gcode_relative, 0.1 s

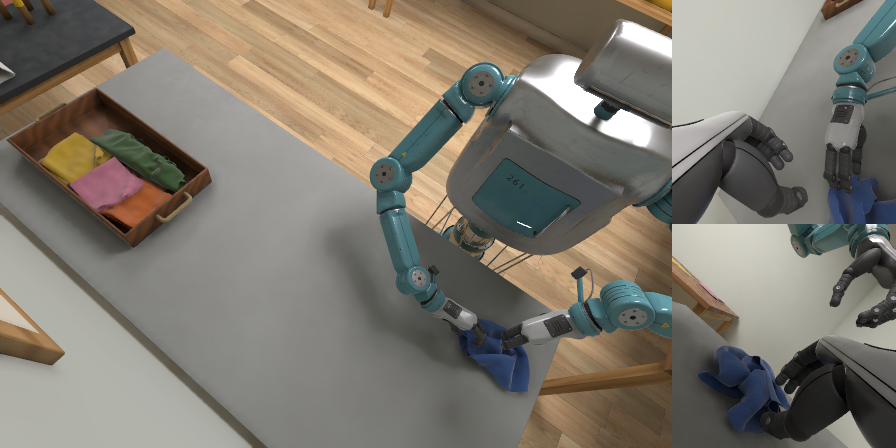R 436 94 849, 3 62 -79, 3 79 62, 36, tips 15 22 124, 21 72 126, 4 72 125. L 443 140 1011, 0 0 -100, -82 58 0, 34, tips 15 -23 124, 21 -71 125, 4 -71 125. Base. Camera 870 -165 1792, -45 -19 -87, -58 80 12

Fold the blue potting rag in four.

T1 G91 G1 X0.2 Y2.6 Z-0.1 A0.0 B0.0 C0.0 S36.0
T2 G91 G1 X0.0 Y0.0 Z0.0 A0.0 B0.0 C0.0 S33.8
